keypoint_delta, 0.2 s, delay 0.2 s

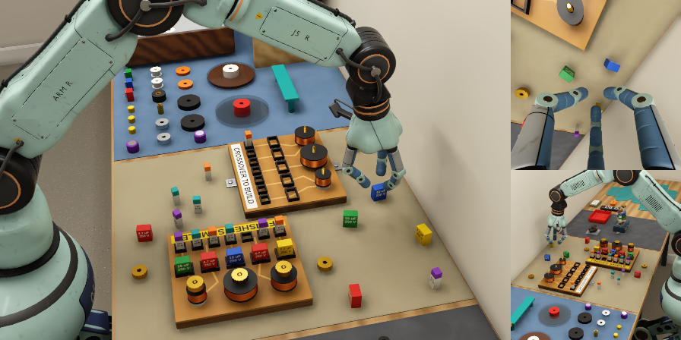R 186 714 848, 15 99 2, 98 -15 15, 28, tips 0 -22 146, 19 11 146, -19 11 147. Base. Camera 809, -3 63 78, 100 5 0

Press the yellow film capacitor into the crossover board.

R558512443514499509505496497t500500500i499499500m500500499
